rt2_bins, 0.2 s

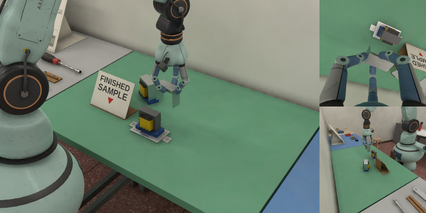R 389 -83 153, 1 1 -100, 2 100 1, 31, tips 0 -22 146, 22 12 146, -21 12 146. Base. Camera -324 -771 757, 57 60 -56, 71 -70 -2

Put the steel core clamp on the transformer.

0 102 136 132 128 128 150 226 128 129 127 127 128 128 130 127 127 128 128 128
